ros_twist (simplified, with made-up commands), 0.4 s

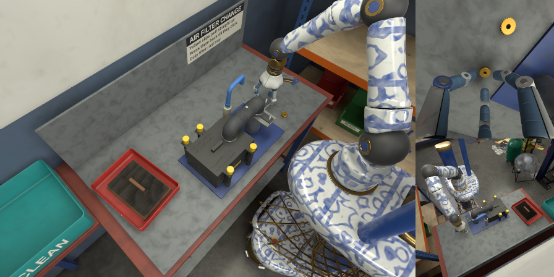R 483 -145 884, 0 0 -100, 0 100 0, 36, tips 0 -26 147, 22 13 147, -22 13 147. Base. Camera 161 575 1725, 36 -39 -85, -73 -69 1

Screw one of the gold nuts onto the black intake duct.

twist: {linear: {x: -0.002, y: -0.001, z: -0.025}, angular: {x: 0.00, y: 0.00, z: 0.00}}
gripper: {position: 0.036}
thumb: {thumb_x: 0.000, thumb_y: 0.000, thumb_z: 0.000}
index: {index_x: 0.000, index_y: 0.000, index_z: 0.000}
middle: {middle_x: 0.000, middle_y: 0.000, middle_z: 0.000}
cmd_vel: {linear: {x: 0.000, y: 0.000}, angular: {z: 0.000}}
